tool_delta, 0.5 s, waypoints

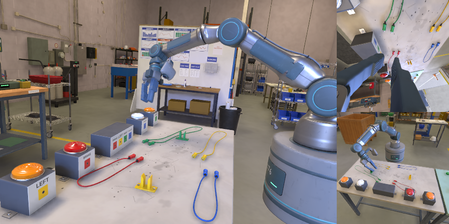R -74 172 1017, -10 84 -54, 74 -30 -60, 23. Base. Camera 384, 2 22 98, 100 -7 0

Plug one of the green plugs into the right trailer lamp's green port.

R555464601 B500500500
